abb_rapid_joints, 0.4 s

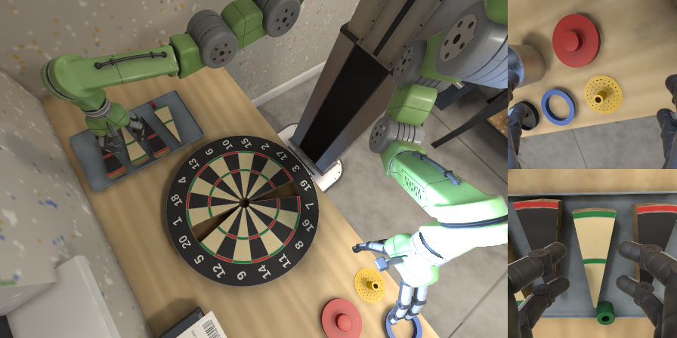R joints 7 35 34 35 47 -130 45, 648 -267 91, 0 0 -100, 100 -9 0, 46, tips 18 -31 147, 18 31 146, -18 31 146, -18 -31 146. L joints 38 -34 70 99 59 -146 82, 375 428 179, 30 24 -92, -42 -83 -35, 126, tips 18 74 147, 18 -74 147, -18 -74 147, -18 74 147. Torso joints 670. Base. Camera 600 197 741, -27 -24 -93, -78 62 7
T_ROB_R: MoveAbsJ [7.0,34.7,33.6,34.9,46.8,-129.8,44.8], vmax, fine, tool0;
T_ROB_R: g_MoveTo 46.2;
T_ROB_R: Set_thumb [18.4,-31.1,146.6];
T_ROB_R: Set_index [18.4,31.1,146.4];
T_ROB_R: Set_middle [-18.4,31.1,146.4];
T_ROB_R: Set_ring [-18.4,-31.0,146.4];
T_ROB_L: MoveAbsJ [38.3,-34.3,70.3,98.7,58.8,-146.0,81.8], vmax, fine, tool0;
T_ROB_L: g_MoveTo 126.1;
T_ROB_L: Set_thumb [18.4,74.0,146.6];
T_ROB_L: Set_index [18.4,-74.1,146.5];
T_ROB_L: Set_middle [-18.4,-74.1,146.5];
T_ROB_L: Set_ring [-18.4,74.1,146.5];
Set_torso [670.0];
Set_base [0.0,0.0,0.0];

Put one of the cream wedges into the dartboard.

T_ROB_R: MoveAbsJ [7.0,34.7,33.6,35.4,47.3,-130.6,45.4], vmax, fine, tool0;
T_ROB_R: g_MoveTo 46.3;
T_ROB_R: Set_thumb [18.4,-30.6,146.9];
T_ROB_R: Set_index [18.4,31.4,147.0];
T_ROB_R: Set_middle [-18.4,31.4,147.0];
T_ROB_R: Set_ring [-18.4,-31.4,147.0];
T_ROB_L: MoveAbsJ [38.3,-34.1,70.7,98.5,59.6,-147.1,82.7], vmax, fine, tool0;
Set_torso [658.5];
Set_base [-0.2,-0.2,0.0];
